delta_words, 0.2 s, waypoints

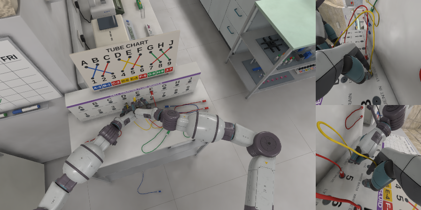R -109 960 495, -31 34 89, -95 -5 -31, 8, tips 21 38 153, 23 78 155, 9 54 92. L -187 1052 491, -22 50 83, -96 6 -29, 0, tips 16 -47 152, 25 -72 155, 9 -56 78. Base. Camera 2002, 0 90 44, 100 0 0

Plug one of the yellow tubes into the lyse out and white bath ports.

R right 0 close 1t500500500i500499500m500500501 L left 2 up 5 near 3 tipaway 0 open 1t500500500i499500500m500500500 B500500500
